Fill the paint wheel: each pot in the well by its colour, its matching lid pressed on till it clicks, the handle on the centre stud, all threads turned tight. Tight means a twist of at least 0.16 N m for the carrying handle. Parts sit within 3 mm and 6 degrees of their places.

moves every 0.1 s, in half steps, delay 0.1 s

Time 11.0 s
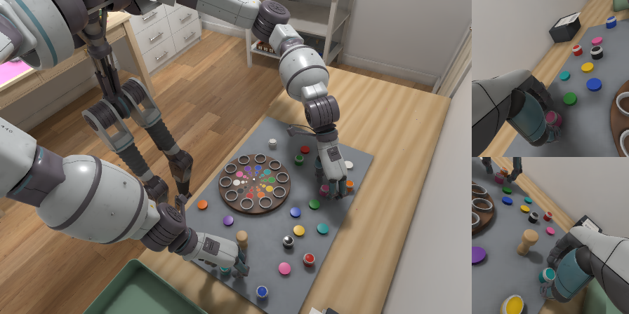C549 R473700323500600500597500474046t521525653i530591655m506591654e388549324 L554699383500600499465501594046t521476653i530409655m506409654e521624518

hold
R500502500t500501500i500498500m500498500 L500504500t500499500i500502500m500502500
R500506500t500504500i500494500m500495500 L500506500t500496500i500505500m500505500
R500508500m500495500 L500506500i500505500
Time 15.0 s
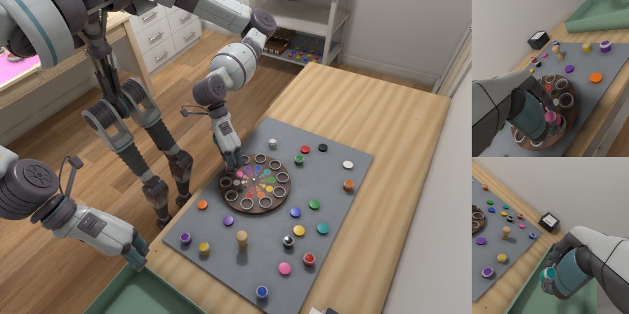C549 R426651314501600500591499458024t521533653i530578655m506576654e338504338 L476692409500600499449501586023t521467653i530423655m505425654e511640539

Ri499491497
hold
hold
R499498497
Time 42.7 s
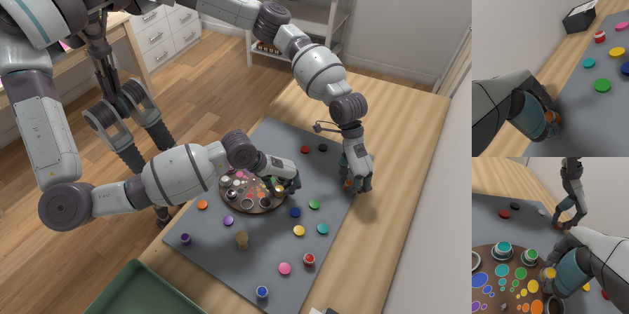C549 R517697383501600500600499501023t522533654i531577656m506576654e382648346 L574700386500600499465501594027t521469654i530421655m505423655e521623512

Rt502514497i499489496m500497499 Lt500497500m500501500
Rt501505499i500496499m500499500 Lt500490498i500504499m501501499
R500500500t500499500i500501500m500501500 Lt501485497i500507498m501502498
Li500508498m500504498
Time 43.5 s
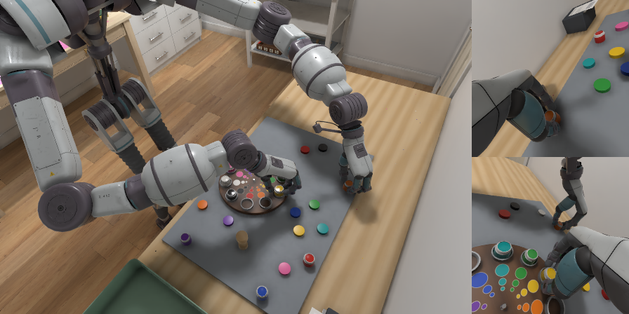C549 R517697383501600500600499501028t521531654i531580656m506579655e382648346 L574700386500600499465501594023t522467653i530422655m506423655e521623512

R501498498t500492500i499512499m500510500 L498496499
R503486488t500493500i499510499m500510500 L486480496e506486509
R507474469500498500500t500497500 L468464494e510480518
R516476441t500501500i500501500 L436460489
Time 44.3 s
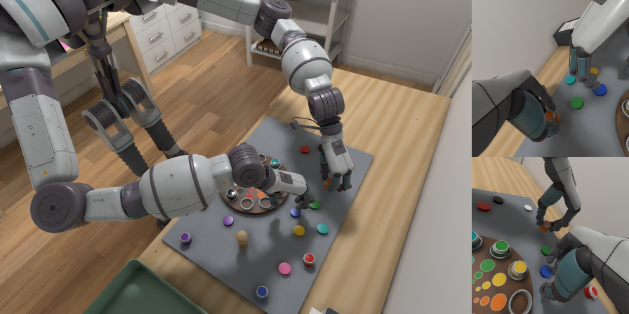C549 R523694361500600500600500504046t521524653i530591655m506591654e384641341 L551691381500600499465501594023t522466653i530423655m505424655e522621518

R527510397500496500500 L389480478e498504496
R529508398500496500500 L389478478e495508492
R527510401500496500500 L389480478e494512487
R524510409498496499500 L389484478e493516481
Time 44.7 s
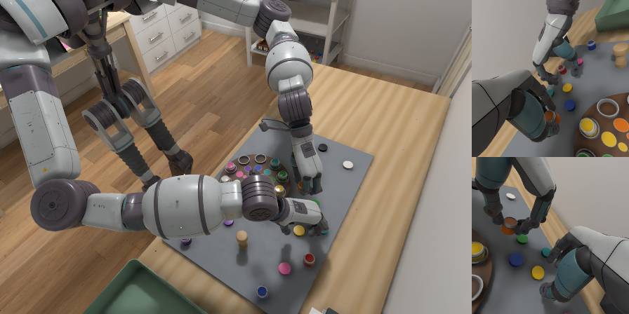C549 R528695343500600501600500507046t521525653i530591655m506591654e388638340 L531687378500600499465501594023t522466653i530423654m506424655e522622518

R520514418498496499500 L393488478e492518476
R516516441 L400502480e488522474
R511520464 L415516482
R505514484498500499500 L445534489
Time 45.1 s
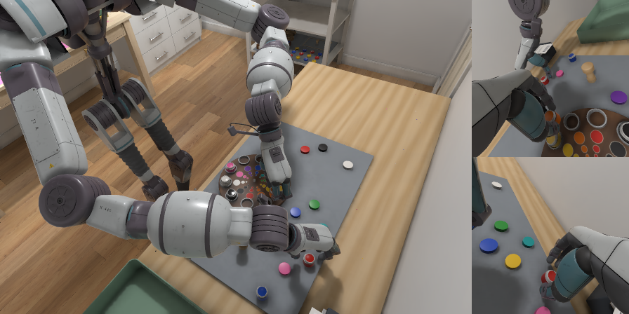C549 R532699327500600501600500509046t521525653i530591655m506591654e395635341 L507686373500600499465501594023t522466653i530423654m506424655e519627512

L477540495
L496526500
hold
hold
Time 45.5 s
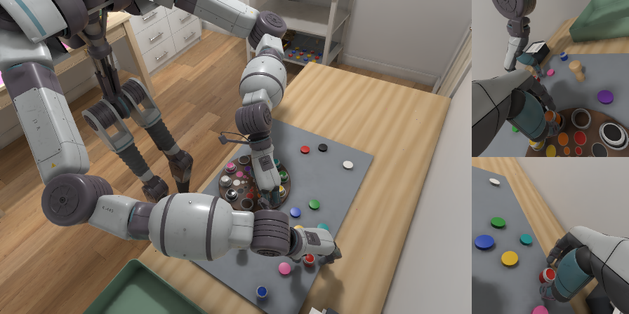C549 R532700326501600500600499509046t521525653i530591655m506591654e395635341 L504692372500600499465501594023t522466653i530423654m506424655e517631511

hold
R498502499t500503500i500498500m500498500 L500506500
R498504499t500506500i500495500m500495500 L502508501
R500506500t500506500 L502514501
R500506500t500505500i500495500m500495500 L502518501
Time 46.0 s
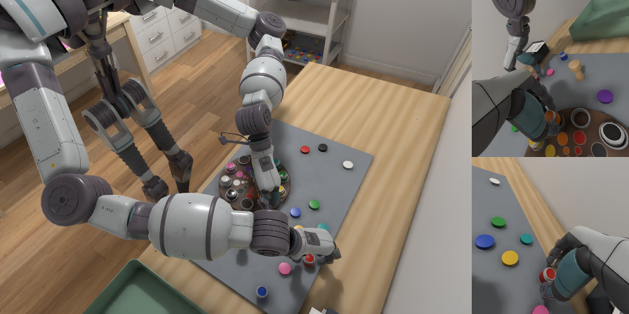C549 R532700326501600500600499509041t521527653i530589655m506589654e395635341 L504693372500600499465501594023t522466653i530423654m506424655e517631511

Rt500505500i500495500m500495500 L500522500
R500502500t500505500i500495500m500495500 L498518499
Rt500505500i500495500m500495500
Rt500505500i500495500m500495500
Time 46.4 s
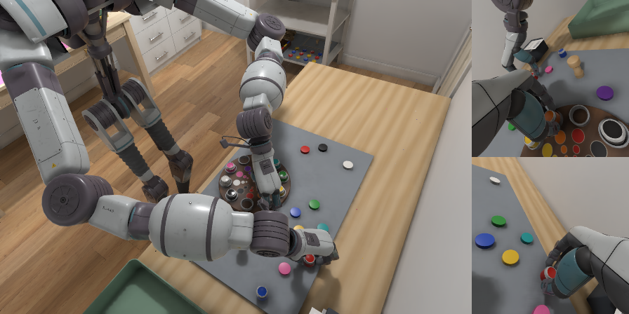C549 R532701326501600500600499509028t522534654i530583655m506583655e395635341 L505696372500600499465501594023t522466653i530423654m506424655e516633511

Rt500500499i499500500m500495500
Rt500505498i500497499m500499499
Rt501511497i500493498m500498499 Lt501487497i499508498m500505498
Rt501514497i500492498 Lt500495499i500503499m500502499
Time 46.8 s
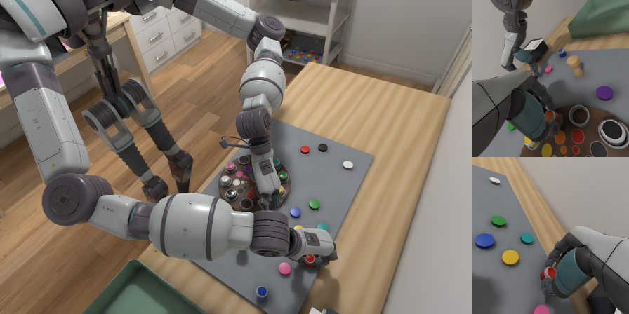C549 R532701326501600500600499509025t522535653i530581655m505580655e395635341 L504696372500600499465501594023t522467653i530423654m506424654e516633511

Rm501497499 L500500500t500501500i500499500m500499500
hold
Rm500496498 Li500499500m500499500
Ri500492498 Lt500501500i500499500m500499500
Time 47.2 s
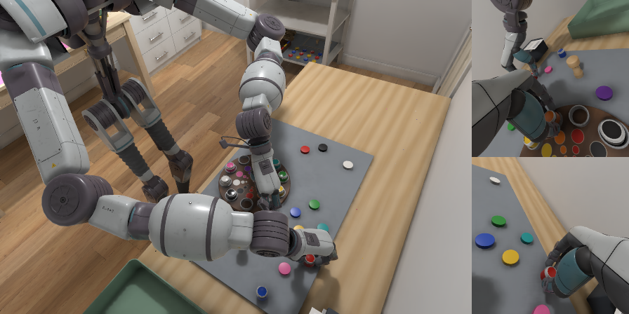C549 R532701326501600500600499509024t522536653i530580655m506580655e395635341 L504696373500600499465501594026t522469653i530422654m506423654e516633511

R499498502500498500500t501513497 Lt500502500i500497500m500496500
R492482509500494500500 Lt500506500i500491500m500490500
R480468521500488500500i499491498 L502498501t500508500i500489500m500485500
R461466539500476500500 L508476505t500506500m500488500
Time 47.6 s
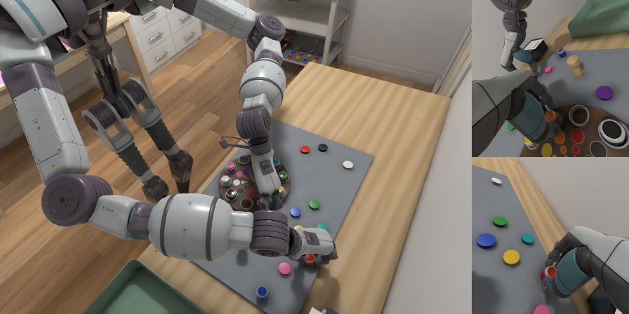C549 R531700327501600500599499511023t521536653i530580655m505580654e395635341 L504697372500600499465501594033t521471653i530418654m506418654e516633511

R445478558500468500500t501515496i499490497m501495498e453496478 L521458511t500502500m500495500e518470513
R437486567502464501500t502516495 L552458526t500499500
R436490568502464501500t502516496i500489497 L582474539i499499500m500501500
R435492570502462501500 L599492550m500501500
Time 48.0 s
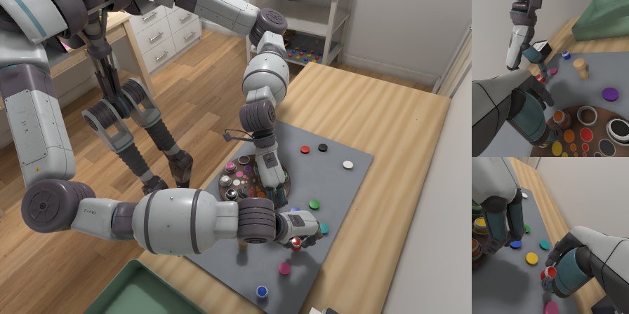C549 R521694337501600499595499530023t521536653i530580655m506580654e385634336 L509690375500600499465501594047t521476653i530409654m506408654e519628514

R436492568502462501500 L603500550e515472552
R436492568502462501500 L605504551e512472548
R436492568501462503500 L601506549e510474541
R436492568502462504500 L601506549e507478538
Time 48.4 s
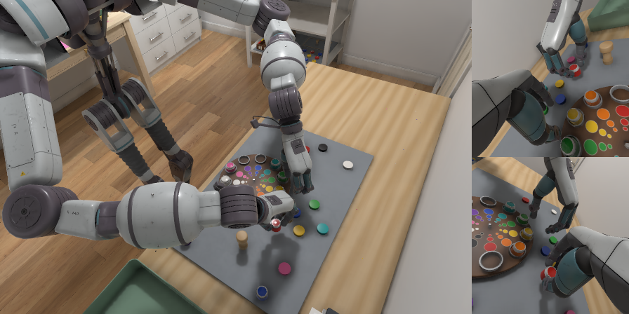C549 R508692352502600499584499554023t521536653i530580655m506580654e375635334 L530689385500600499465501594046t521475653i529409654m506408654e522623524

R436492568503464502500 L601506549e506480532
R439496568502466501500 L603508550e505482529
R443498561501468503500 L601506549e504484524
R460508546501474503500 L603506550e503486518
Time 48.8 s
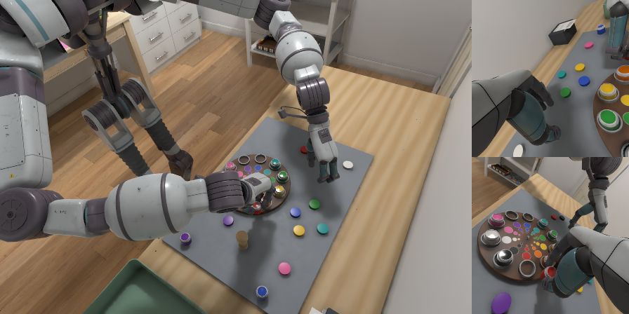C549 R495690366502600499567499574023t521536653i530580655m506580654e369635333 L551691395500600499465501594046t521475653i529409654m506408654e523618531

R474514526502484501500 L601508549e501488513
R489514514502492501500 L595510545e501492506
R495506504 L583512540e502498501
L561516531e499504497
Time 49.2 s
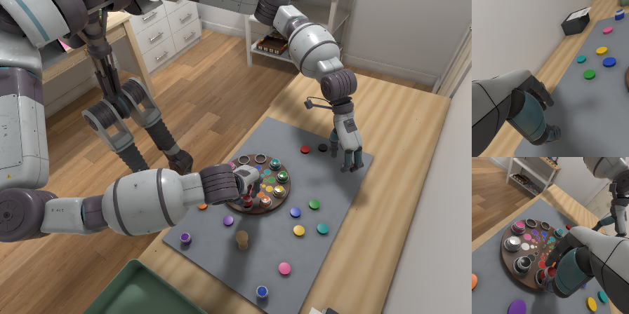C549 R489692373501600499557500582023t521536653i530580655m506580654e366636333 L572692405499600499465501594046t521475653i529409654m506408654e524616534

R500500500502500501500 L538520519e499506494
L516514508
hold
hold
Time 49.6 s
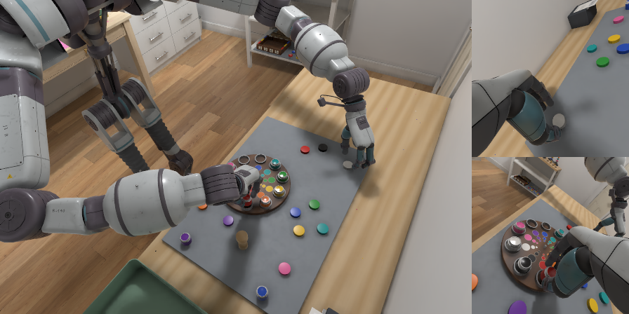C549 R489692373501600500557499582023t521536653i530580655m506580654e367636333 L582695410499600499465501594046t521475653i529409654m506408654e523617533

hold
L500500500
hold
Lt500501500i500498501m500501500
Lt500509501i499489502m500511496
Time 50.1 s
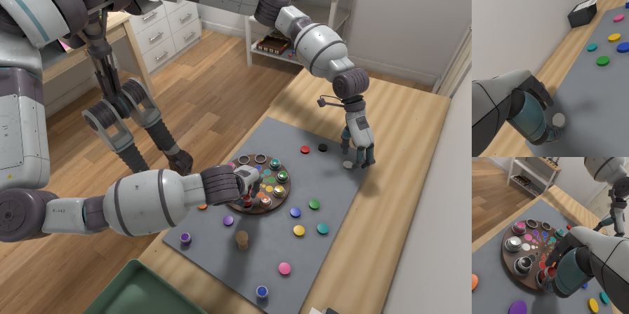C549 R489693373501600500557499582023t521536653i530580655m506580654e367636333 L582696410500600499465501594046t521475653i529409654m506408654e523617533

Rt503516496 Lt500523502i496479502m501527476
Lt500532499i493470498m502534453
Lt500526497i493474496m502523448
Lt500517497
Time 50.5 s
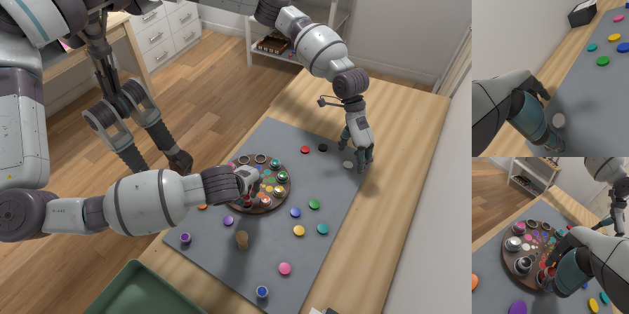C549 R489692373501600500557499582023t522536653i531580655m506580654e367636333 L581695410500600499465501594075t521506654i523377654m508445608e523617533

Li499494498m501502489
Lm500500496
hold
hold
R498502499
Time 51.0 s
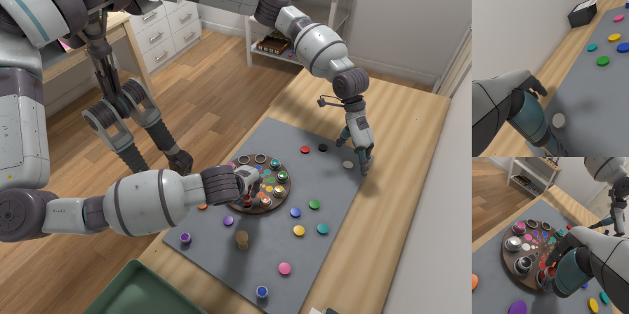C549 R489693373501600500557499582023t522536653i531580655m506580654e367636333 L581696410500600499465501594085t521514652i522371652m508446593e523617533

R498506499502500501500
R498514499
R500520500
R500522500
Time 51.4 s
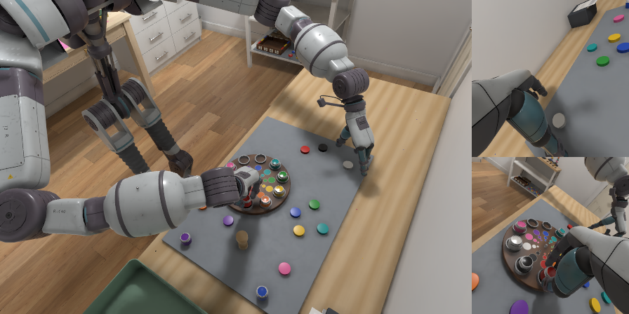C549 R489694373500600501557499582023t522536653i531580655m506580654e367636333 L581695410500600499465501594085t521514652i522371652m508446593e523617533

R500518500
hold
L500500500
hold
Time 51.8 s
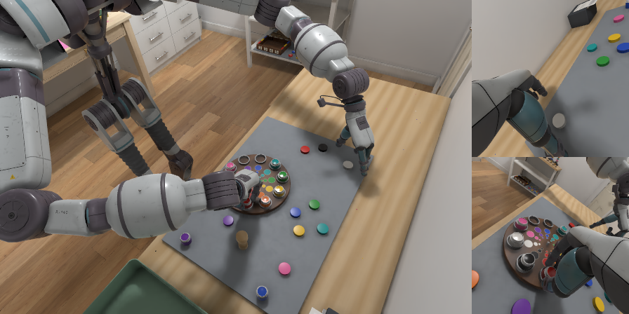C549 R489697373500600501557499582023t522536653i530580655m506580654e367638334 L581695410500600499465501594085t521514652i522371652m508446593e523617533

hold
R500502500
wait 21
Rt503515496m500496499 Lt500496501i500502501
Rt501507498i499495498m500498499 Lt500492501i499511502
R500500500t499500500i500501500m501500500 Lt500489501i499515502
Rt500499500m500501500 Lt500489500i500515501
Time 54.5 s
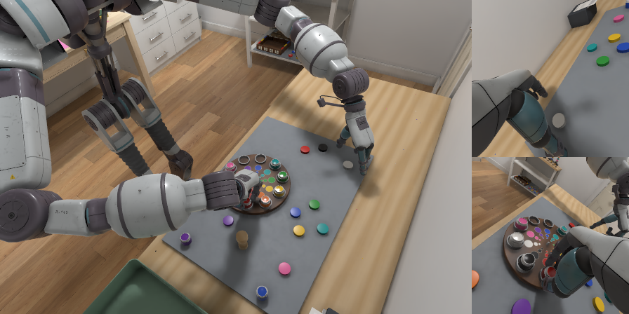C549 R489697373500600501557499582024t522536653i530580655m506580654e367638334 L581696410500600499465501594075t521508653i521378654m508446593e523617533

Lt500489500i500511500
Rt500499500i500501500m500501500 Lt500490500i500510499
Rt500499500i500502500m500502500 Lt500490500i500510494
Rt500495500i500506500m500506500 Lt500490497i502511488
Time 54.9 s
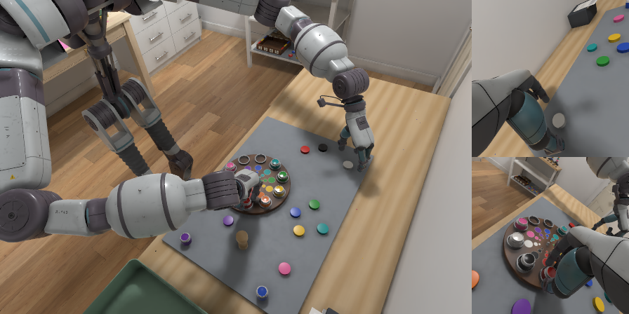C549 R489697373500600501557499582027t522534653i531582655m506581654e367638334 L581696410500600499465501594054t522494653i521394654m508446593e523617533

R500496500t500491500i500508500m500509500 Lt501489490i503510484
R500476496500504500500i499508500m500508500 Lt502489483i501503492
R503452488500510500500i499504500 Lt502492484i501503493
R507444459500520500500
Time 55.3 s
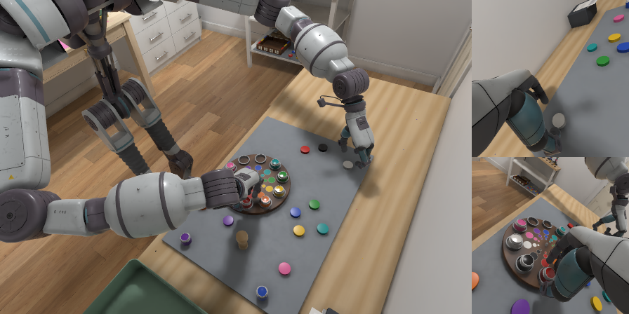C549 R489694372500600501559499581044t522526653i530591655m506591654e366637334 L582696409500600499465501594033t524479640i524405639m508446593e523617533

R507452432500530500500e478468479 Lt500499499i500501499
R511468410500536500500 Lt500496500i500503500m500500497
R513482400500538500500 L500506500t500498499i500501499m501500500
R514496398500538500500 L500528500t500498500i500503498m500500499
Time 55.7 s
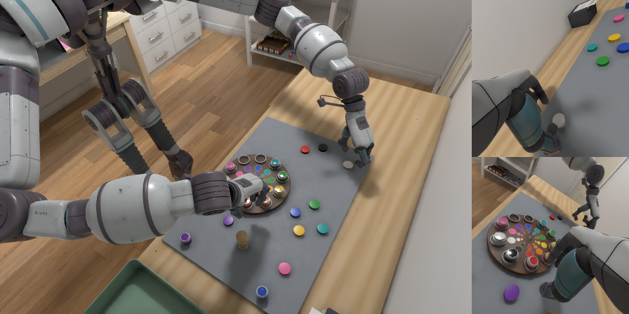C549 R491685355500600501577499564046t522525653i530591655m506591654e362631329 L581696410500600499465501594027t524475635i524409636m508445592e523617533

R514500398500538500500 L501550498t500495499i501507497m500500497
R514502398498536499500 L499558497t500501499i500499500m500500501
R514502398498536499500 L500550500
R514502398498536499500 L500528500
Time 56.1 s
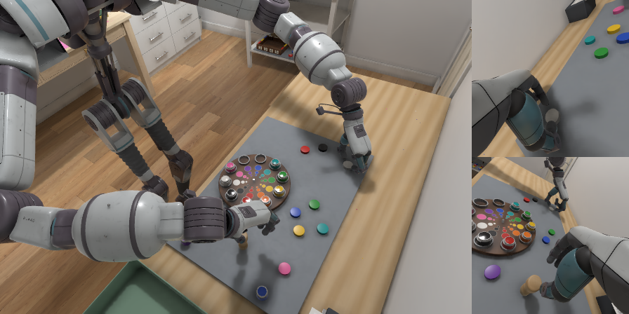C549 R494685334500600501591499542046t522525653i530591655m506591654e360629328 L582706409500600499465501594026t524474633i525410635m509446592e522622530

R513504400498538499500e501488494
R515512401498538499500e505490496
R514524405498536499500
R512548425498534499500
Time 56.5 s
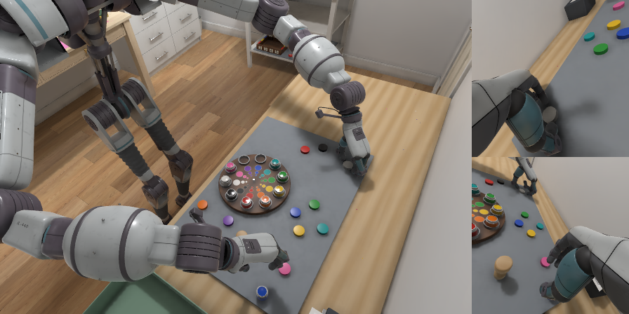C549 R496686315500600501598499519046t522525653i530591655m506591654e360627327 L581707409500600499465501594028t524475633i525409635m509446593e521622530

R508562446497532501500
R505562473497520501500 L502500501
R502546489498510499500
R500528500
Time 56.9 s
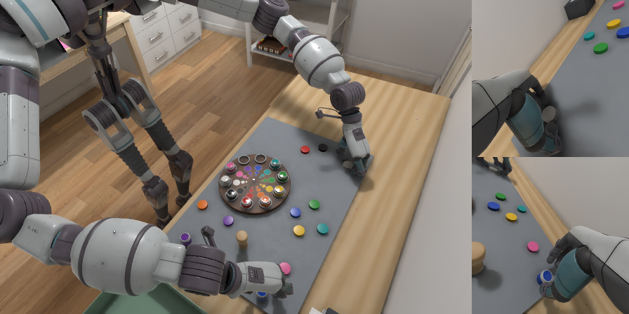C549 R498698305500600501600500500046t522525653i530591655m506591654e363631330 L582707409500600499465501594028t524475633i525409635m509446593e521622530

hold
hold
hold
R499504502t500503500i500497500m500499500
R499506502t500507500i500494500m500495500
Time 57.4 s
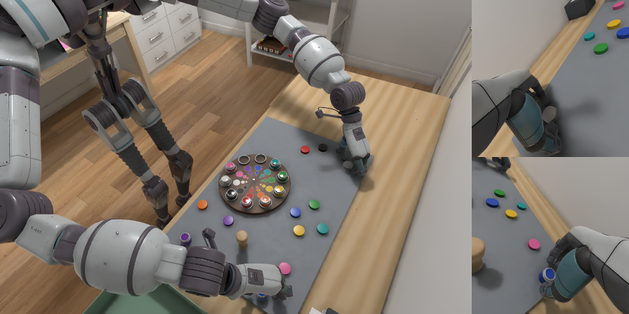C549 R497700305501600501600499500046t522525653i530591655m506591654e363632330 L582707409500600499465501594028t524475633i525409635m509446593e521622530

R500506500i500494500
R500506500t500505500i500494500m500495500
Rt500504500i500494500m500495500
Rt500504500i500494500m500495500
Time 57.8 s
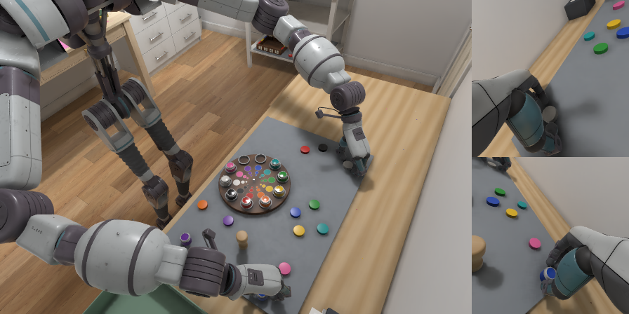C549 R497701306501600501600499500033t522532653i530584655m506586654e363633331 L582707409500600499465501594028t524475633i525409635m509446593e521622530

Rt499504500i500494500m500495500
Rt500499500i500499500m500495500
Rm500495500
Rm500495500
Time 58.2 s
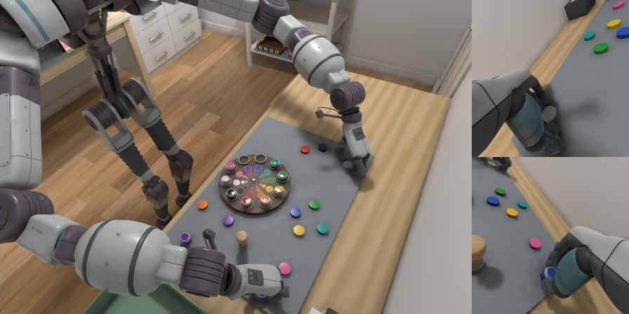C549 R497701306501600501600499500027t521533654i530580655m506580655e363633331 L582707409500600499465501594028t524475633i525409635m509446593e521622530

R500496500t500508498i500493498m500500499
R501472503498498499500t500513497i500491498m500500499
R502446508498496499500t500512498i500493498
R501428532500492500500t501512498i500492498m500498499
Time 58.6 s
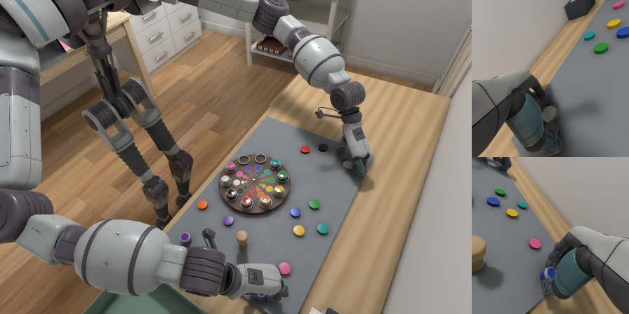C549 R497697306501600500600499501024t521534653i530579655m506579654e362631329 L582708409500600499465501594028t524475633i525409635m509446593e521622530

R502430560502488501500t502512498i500491498m500496499e491474485
R502450586502486501500t502513497
R505472602500486500500t502514496i499489497
R505494612500486500500t502516496i499488496m500496498
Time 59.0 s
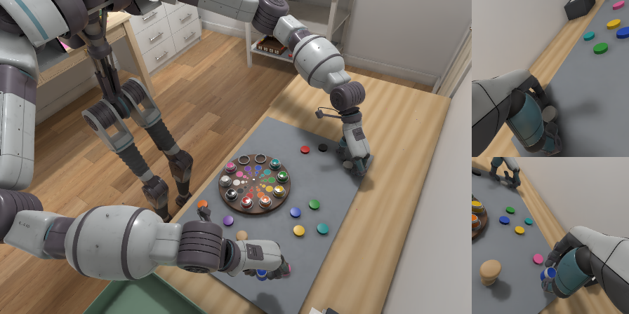C549 R498685319501600500600499509023t521535653i530579655m506579654e360628328 L582707409500600499465501594028t524475633i525409635m509446593e521623530

R507502613502486501500t502517495m500495498
R506506615502486501500
R504506614502486501500
R504508614500486500500
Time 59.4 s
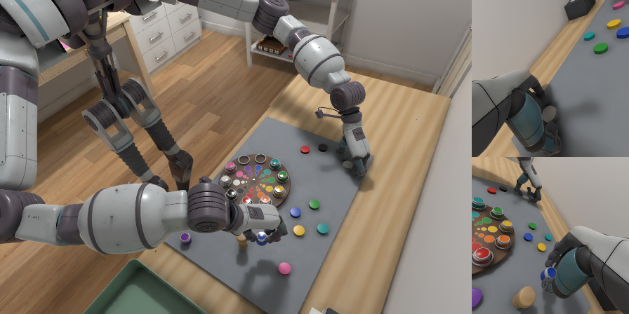C549 R499685340501600500598499518023t521535653i530578655m506579654e361631329 L582707409500600499465501594028t524475633i525409635m509446593e521623530

R505506612500486500500e521516511
R507506613502486501500e525516513
R507504610502486501500e528518515
R505506612502486501500
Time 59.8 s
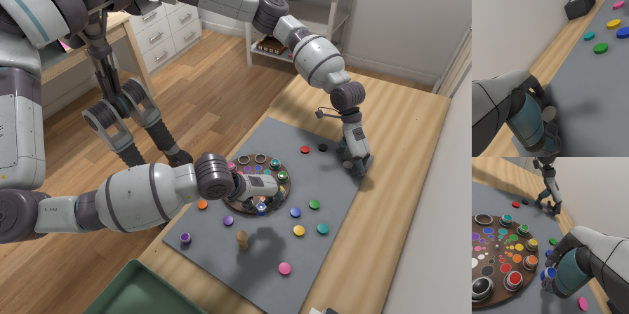C549 R500687364501600500596500528023t521535653i530578655m506579654e365635332 L582707409500600499465501594028t524475633i525409635m509446593e521623530

R504508614500486500500
R506506615501486498500
R505506612500486500500
R505506612502484501500
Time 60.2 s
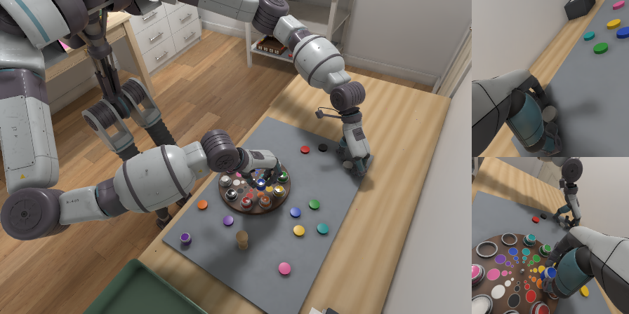C549 R502688390501600500592499538023t521535653i530578655m506579654e374642338 L582707409500600499465501594028t524475633i525409635m509446593e521622530

R505508612502486501500
R505508605500486500500
R503510594500488500500
R503514568501492498500e528514522
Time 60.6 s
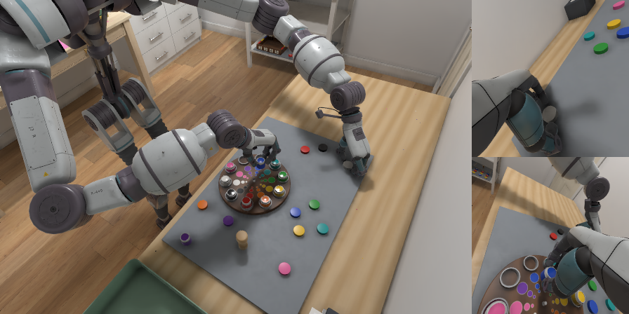C549 R503690410500600500588500547023t521535653i530578655m506579654e381646343 L582707409500600499465501594028t524475633i525409635m509446593e521623530

R501520543501494498500
R501514517
hold
hold
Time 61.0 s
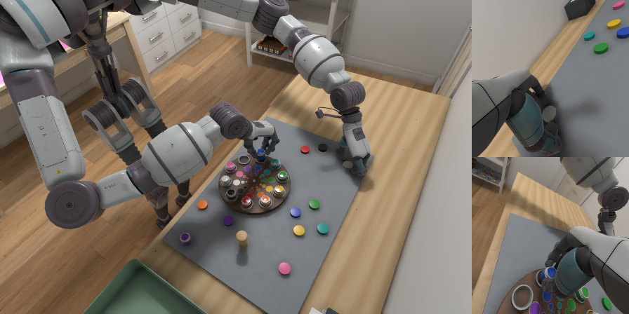C549 R503693420501600500586499551023t521535653i530578655m506579654e385649347 L582707409500600499465501594028t524475633i525409635m509446593e521623530

hold
R499504502
R497508501
R497514501
